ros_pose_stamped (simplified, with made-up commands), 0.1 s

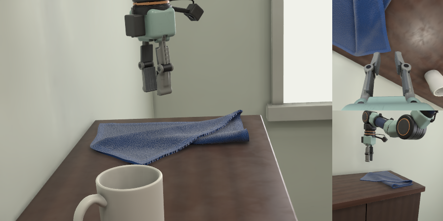R 534 92 140, 0 0 -100, -67 75 0, 32. Base. Camera 432 958 325, 10 -96 -26, -99 -9 -6
pose: {position: {x: 0.5342, y: 0.0923, z: 0.1400}, orientation: {x: 0.356, y: -0.935, z: -0.002, w: 0.001}}
gripper: {position: 0.0318}
base: {forward: 0.0000, left: 0.0000, turn_left: 0.000}

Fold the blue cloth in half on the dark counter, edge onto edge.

pose: {position: {x: 0.5544, y: 0.1095, z: 0.1450}, orientation: {x: 0.392, y: -0.920, z: 0.002, w: 0.000}}
base: {forward: 0.0000, left: -0.0002, turn_left: 0.000}
